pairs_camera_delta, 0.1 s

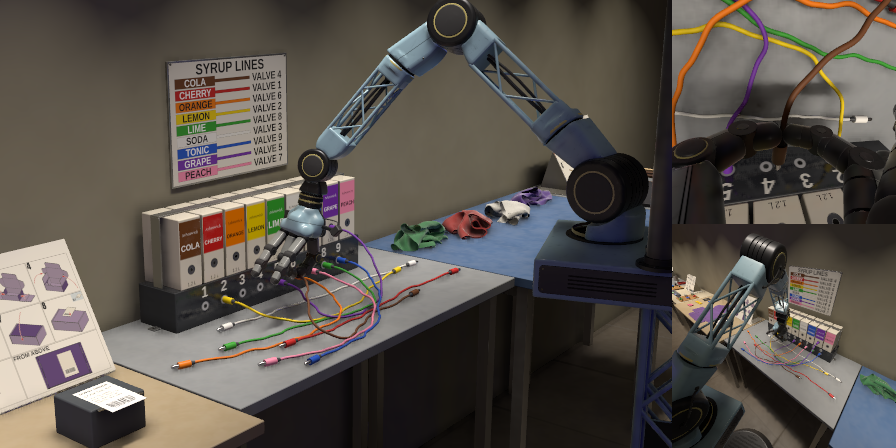R -101 127 2314, -21 97 14, -57 -1 -82, 0, tips 0 -14 158, 30 114 165, 0 9 161, -30 115 165. Base. Camera 781, 0 -97 -24

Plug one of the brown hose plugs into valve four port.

position x=-6 y=+38 z=+22 rotation rx=+0.0 ry=+2.3 rz=+1.1 thumb thumb_x=+0 thumb_y=+4 thumb_z=-2 index index_x=+0 index_y=+0 index_z=+0 middle middle_x=+0 middle_y=-7 middle_z=-3 ring ring_x=+0 ring_y=+0 ring_z=+0 | base forward=+0 left=+0 turn_left=+0.0
